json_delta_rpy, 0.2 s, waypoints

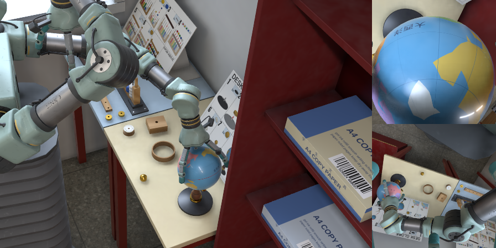R 252 5 611, 0 0 -100, 0 100 0, 142, tips 0 -82 147, 71 41 147, -71 41 147. L 616 -108 185, 14 -37 -92, 88 -37 28, 142, tips 0 88 143, 76 -44 143, -76 -44 143. Base. Camera 164 -1197 1533, 24 67 -70, 96 -28 7

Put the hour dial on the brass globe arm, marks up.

{"right": {"position": {"x": 0.1, "y": 0.1, "z": 0.0}, "rotation": {"roll": 0.0, "pitch": -0.1, "yaw": 0.0}}, "left": {"position": {"x": -6.7, "y": 17.4, "z": 40.4}, "rotation": {"roll": 0.5, "pitch": 0.5, "yaw": 0.4}, "grip": 0.97, "thumb": {"thumb_x": 0.0, "thumb_y": -14.0, "thumb_z": 3.0}, "index": {"index_x": -9.0, "index_y": 5.0, "index_z": 3.0}, "middle": {"middle_x": 11.0, "middle_y": 6.0, "middle_z": 3.0}}, "base": {"forward": 0.6, "left": -0.1, "turn_left": 0.0}}
